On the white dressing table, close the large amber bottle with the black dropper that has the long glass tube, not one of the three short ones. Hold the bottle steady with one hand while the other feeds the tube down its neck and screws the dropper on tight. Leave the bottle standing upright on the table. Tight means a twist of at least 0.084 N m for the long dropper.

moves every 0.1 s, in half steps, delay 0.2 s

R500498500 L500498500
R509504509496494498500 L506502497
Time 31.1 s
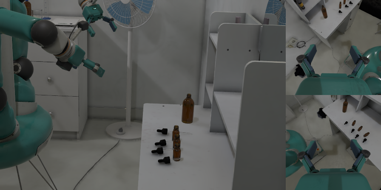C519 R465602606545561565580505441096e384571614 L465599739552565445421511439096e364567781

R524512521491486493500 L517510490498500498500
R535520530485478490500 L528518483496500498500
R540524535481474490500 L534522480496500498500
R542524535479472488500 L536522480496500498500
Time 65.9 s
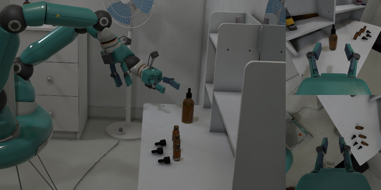C519 R489626657534594504581473448034e401569633 L533642695566519427426500433070e438593760

hold
hold
hold
hold
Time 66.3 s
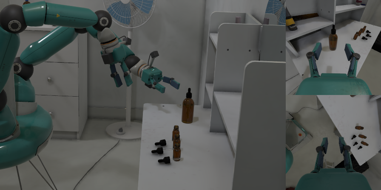C519 R489626657534594504581473448034e400569633 L533642695566519427426500433070e438593760

hold
hold
hold
hold
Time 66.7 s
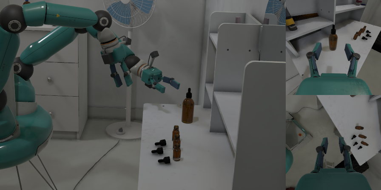C519 R489626657534594504581473448034e400569633 L533642695566519427426500433070e438593760

hold
hold
hold
hold
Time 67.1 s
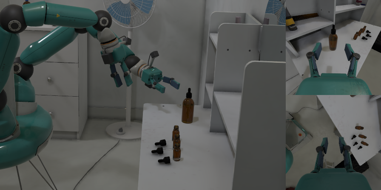C519 R489626657534594504581473448034e400569633 L533642695566519427426500433070e438593760

hold
hold
hold
hold
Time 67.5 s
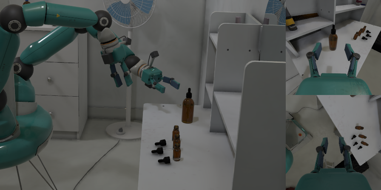C519 R489626657534594504581473448034e401569633 L533642695566519427426500433070e438593760

hold
hold
hold
hold
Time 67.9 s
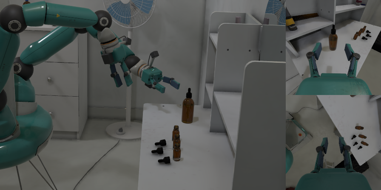C519 R489626657534594504581473448034e401569633 L533642695566519427426500433070e438593760

hold
hold
hold
hold
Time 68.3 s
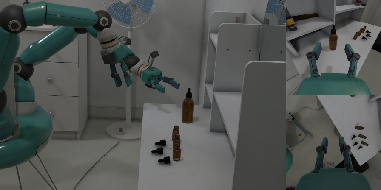C519 R489626657534594504581473448034e401569633 L533642695566519427426500433070e438593760

hold
hold
hold
hold
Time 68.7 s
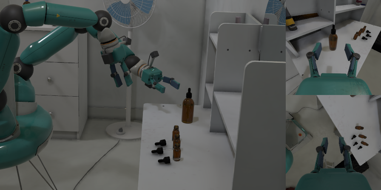C519 R489626657534594504581473448034e401569633 L533642695566519427426500433070e438593760

hold
hold
hold
hold
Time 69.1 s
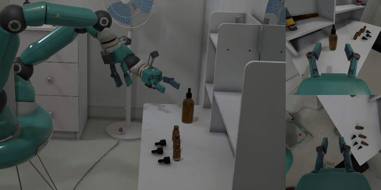C519 R489626657534594504581473448034e401569633 L533642695566519427426500433070e438593760

hold
hold
hold
hold
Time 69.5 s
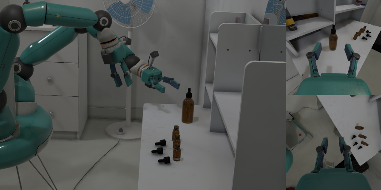C519 R489626657534594504581473448034e401569633 L533642695566519427426500433070e438593760

done
